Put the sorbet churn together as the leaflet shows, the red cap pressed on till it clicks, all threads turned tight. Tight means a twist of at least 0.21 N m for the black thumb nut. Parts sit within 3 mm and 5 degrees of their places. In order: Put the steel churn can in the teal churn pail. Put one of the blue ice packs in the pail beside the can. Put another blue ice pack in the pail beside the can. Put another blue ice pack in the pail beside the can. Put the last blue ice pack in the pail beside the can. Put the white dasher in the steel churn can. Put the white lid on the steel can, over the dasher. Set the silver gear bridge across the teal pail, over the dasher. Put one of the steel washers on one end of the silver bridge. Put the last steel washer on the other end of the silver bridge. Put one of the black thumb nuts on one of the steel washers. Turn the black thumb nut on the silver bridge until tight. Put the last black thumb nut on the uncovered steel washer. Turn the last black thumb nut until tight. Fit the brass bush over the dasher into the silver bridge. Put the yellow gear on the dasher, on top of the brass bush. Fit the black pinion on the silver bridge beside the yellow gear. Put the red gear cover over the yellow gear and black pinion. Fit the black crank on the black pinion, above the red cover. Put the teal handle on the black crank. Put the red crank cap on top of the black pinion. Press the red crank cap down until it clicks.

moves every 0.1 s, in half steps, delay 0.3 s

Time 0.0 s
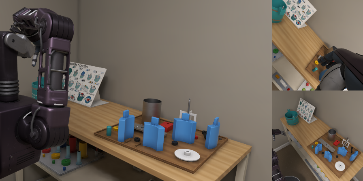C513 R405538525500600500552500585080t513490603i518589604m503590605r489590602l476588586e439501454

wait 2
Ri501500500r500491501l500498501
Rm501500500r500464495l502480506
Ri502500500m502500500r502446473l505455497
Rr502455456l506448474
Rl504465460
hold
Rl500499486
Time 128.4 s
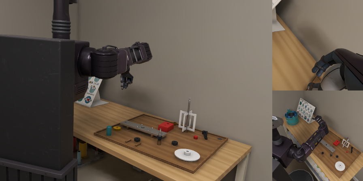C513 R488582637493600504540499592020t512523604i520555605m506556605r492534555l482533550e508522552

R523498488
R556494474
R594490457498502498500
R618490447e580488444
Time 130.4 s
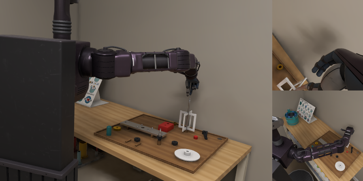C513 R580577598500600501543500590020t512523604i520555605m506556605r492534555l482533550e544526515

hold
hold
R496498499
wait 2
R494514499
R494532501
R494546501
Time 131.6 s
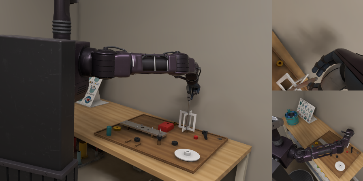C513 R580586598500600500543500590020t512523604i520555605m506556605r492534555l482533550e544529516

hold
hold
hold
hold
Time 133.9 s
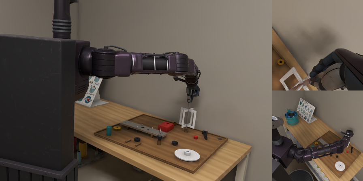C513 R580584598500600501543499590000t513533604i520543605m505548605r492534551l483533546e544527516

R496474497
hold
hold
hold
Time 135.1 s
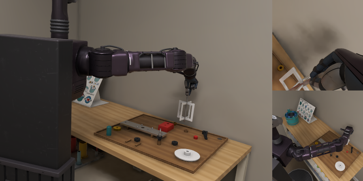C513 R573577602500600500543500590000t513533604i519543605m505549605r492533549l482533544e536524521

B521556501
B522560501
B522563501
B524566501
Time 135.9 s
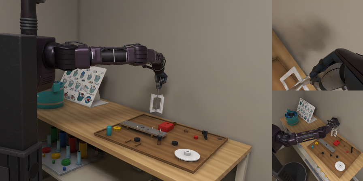C513 R532577632500600500543500590000t513534604i520543605m504549605r492534548l482534543e493525552

B523564501
B522560501
B520555501
B519551501
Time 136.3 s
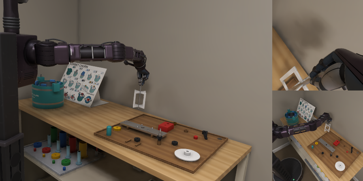C513 R507577650500600500543500590000t513534604i520543605m504549605r491535547l482535542e469525570

B517546501
B514539500
B511532500
B509524500
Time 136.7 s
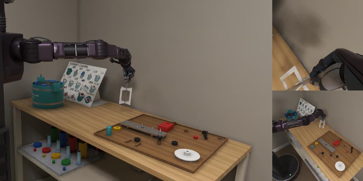C513 R486577665500600500542500591000t513534604i520542604m504549605r491535547l482535542e450525584

B506516501
B503507500
hold
hold
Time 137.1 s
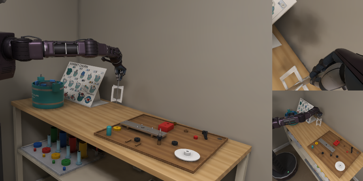C513 R475577673500600500542500591000t513534604i520542605m504549605r491535547l482535542e440525590

Rt499510496i499499500m501489495r500501500
hold
hold
Rm499490495
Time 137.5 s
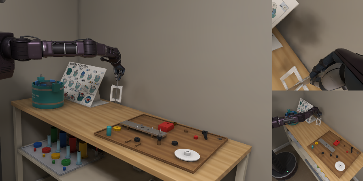C513 R475577673500600500542500591000t513534604i520542605m504549605r491535547l482535542e440525591

hold
hold
hold
hold
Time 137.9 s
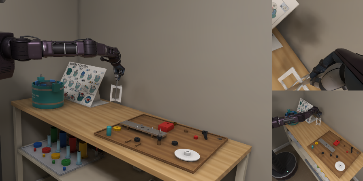C513 R475577673500600500542500591000t512533604i519542605m506549606r491536547l482535542e440525591

R494478499
R492458498
R478436500
R455430503
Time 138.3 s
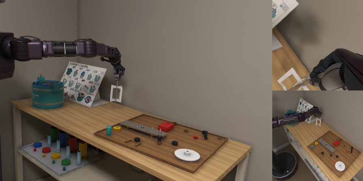C513 R475577673500600500542500591000t512534604i519542605m505549606r491536547l482535542e440524591

R419436509500502498500
R389450513500504498500
R369464516m499489494e494462497
R356468517500504500500
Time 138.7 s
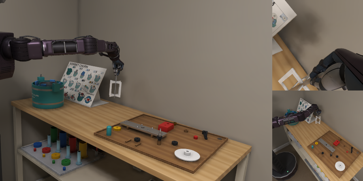C513 R469565674500600500542500591000t512534604i519542605m505549606r491536547l482535542e440518588

R352470518500504500500
R354470519500504498500
R354470519500504498500e467466545
R354472519e459466553
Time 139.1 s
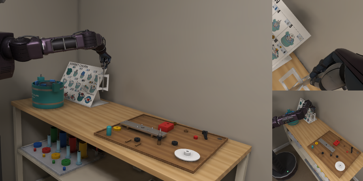C513 R444558677502600500545499589000t512534604i519542605m505549605r491536547l482535542e438511590

R354470519502504500500e450462558
R354472519e435450561
R354470519500504498500i501500500m500489494e417432559
R354470517500504498500e405432559
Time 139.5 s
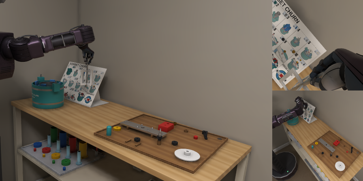C513 R416553681503600501547498588000t512534604i519542605m505549605r491536547l482535542e431505600

R354470517500504498500e392434555
R356470517e385442547
R364472517500504500500e382452541
R375478515502504498500e395474537
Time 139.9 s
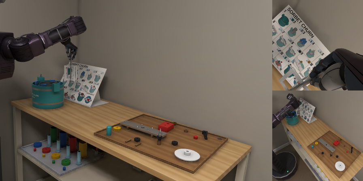C513 R388548685504600502549497587000t512534604i520542605m505549605r491536547l482535542e413492611

R398502511e418496533
R423524508e439512529
R456538504
R481536502
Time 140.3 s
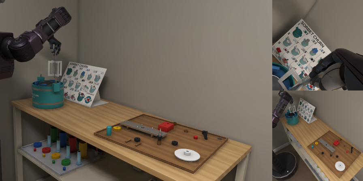C513 R363543689505600502552496586000t512534604i520542605m505549605r491536547l482535542e392486619

R494522499
R498508498
hold
hold
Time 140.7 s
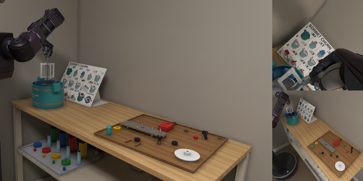C513 R355550690505600502552495586000t512534604i520542605m505549605r491536547l482535542e387489622

hold
hold
hold
R498498498
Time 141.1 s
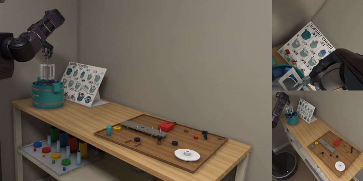C513 R355551690505600502551495586000t512534604i520542605m505549605r491536547l482535542e387489622

hold
R498500498
hold
hold
R498498498
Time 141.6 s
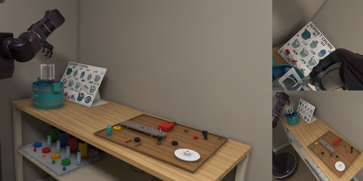C513 R355551690505600502551495586000t512534604i520542605m505549605r491536547l482535542e388489622

R498502498500502500500
R499512496502504498500
R499522496504504499500
R499526496506502499500
R498522498504502501500t501511496i499500500
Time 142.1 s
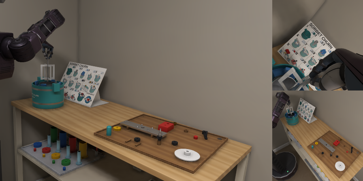C513 R355552690505600503553495585000t512534604i520542605m505549605r491536547l482535542e387490622

R498510498
hold
hold
R496502497500498498500
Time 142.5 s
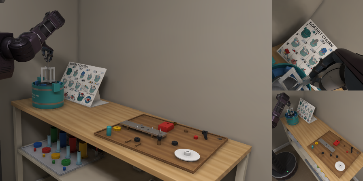C513 R355556690505600505554493584000t513534604i520543605m505549605r491536547l482535542e388491623

R498506498500496498500
R498512498500496498500
R498514498
R496516497
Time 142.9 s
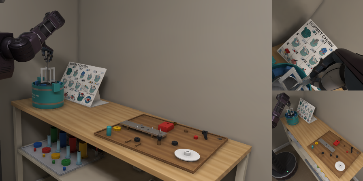C513 R355557690506600505553493585000t513534604i520543605m505549605r491536547l482535542e388492623

R496514497
R498510498
hold
R498502498
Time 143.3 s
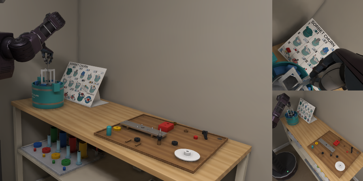C513 R355560690506600505552492585000t513534604i520543605m505549605r491536547l482535542e388493624

hold
hold
hold
R498512498e496500501
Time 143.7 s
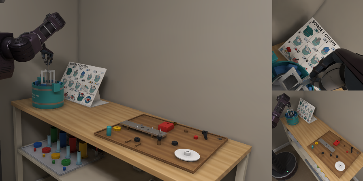C513 R355561690506600505552492585000t513534604i520543605m505549605r491536547l482535542e388494624

R498528498502498500500t499511496
R496544497
R496550497
R498554498
R498554498e507546518
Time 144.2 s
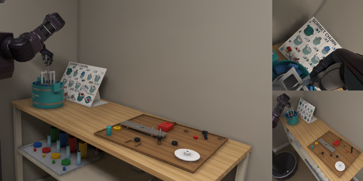C513 R355565689506600506551492585000t513534604i520543605m505549605r491536547l482535542e387496625

R496554497e507550518
R498552500e504542513
R498544498
R496532497
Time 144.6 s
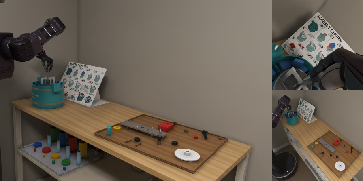C513 R355576689506600506551492585000t513534604i520543605m505549605r491536547l482535542e388504629

R496522497
R498518498
R500516498
R498514498e506520503
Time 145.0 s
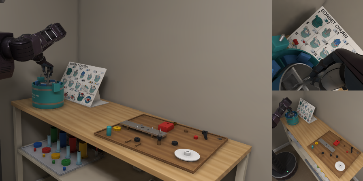C513 R355584689506600506551492586000t513534604i520543605m505549605r491536547l482535542e388509630

R498512498e507522503
R498508500e510520502
hold
hold
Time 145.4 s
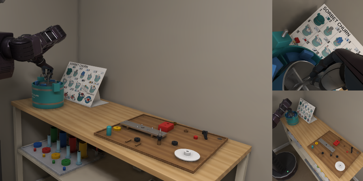C513 R355587689506600506551492586000t513534604i520543605m505549605r491536547l482535542e388512631

hold
Rt499505498m500495498
Rt500501500m500499500
R498498498t500498500i500502500m500502500
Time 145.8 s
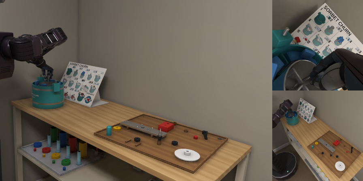C513 R355588690506600506551492585000t513534604i520543605m505549605r491536547l482535542e389514631

Rt500496500i500505500m500504500
Rt500491500i502513500m500508499r500500501l500500501
Rt500491500i501515500m500509499r500497503l501498504
Ri500509500m500504500r500498505l500499503
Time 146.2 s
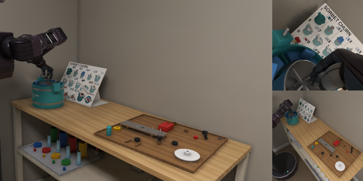C513 R355588689506600506551492585003t512532604i520544605m505552606r491536547l482535542e389513631

Rt500497500m500499500r500499503l501499505
R498484498i499499500r500500502
R498458498r500501503l501499503
R498436498l500499502
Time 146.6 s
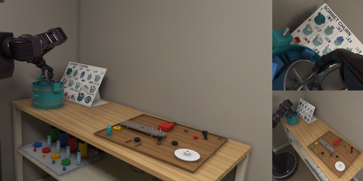C513 R355588689506600506551492585021t512523604i520557605m505558605r491534551l482533546e389513631

R498430498r500501503l500500502
R498446498r500500502l500500501
R498470500
hold
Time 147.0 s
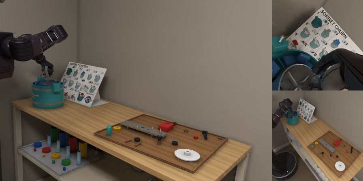C513 R355578689506600506551492585020t512523604i520556605m505556605r491534554l482533549e391508629

hold
hold
hold
B500494493
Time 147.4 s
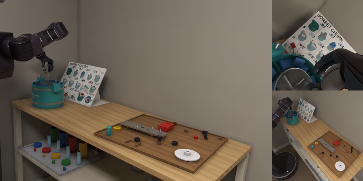C513 R355574690506600506551492585020t512523604i520556605m505556605r492534555l482533550e391506628

B500485481
B499474468
B498464456
B498454445
R503498494 B498447436
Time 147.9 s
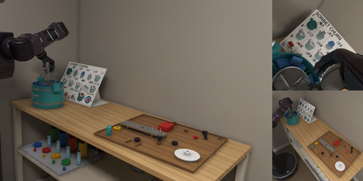C513 R363575688506600506554492584020t512523604i520556605m505556605r492534555l482533550e400506624

B497442429
B496440425
B495438423
B495439425
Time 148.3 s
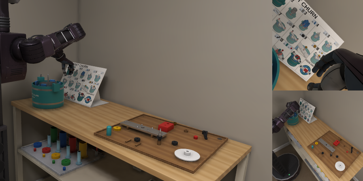C513 R405575672507600505568492573020t512523604i520556605m505556605r492534555l482533550e432506602

B496442429
B497447435
B498454443
B498462454
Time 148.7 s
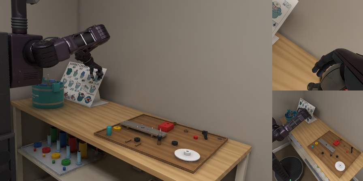C513 R455575642508600503582492556020t512523604i520556605m505556605r492534555l482533550e465506567

B499472465
B499483479
B500493491
hold
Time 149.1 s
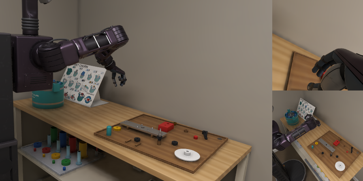C513 R485575614508600502590492543020t512523604i520556605m505556605r492534555l482533550e482506542

hold
hold
hold
hold
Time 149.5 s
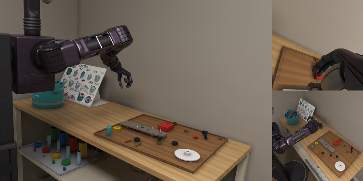C513 R489575610508600502591492540020t512523604i520556605m505556605r492534555l482533550e483506539

hold
hold
R514508480500504500500t500492500i500508500m500508500
R535518456500508500500t500489500i500511500m500511500
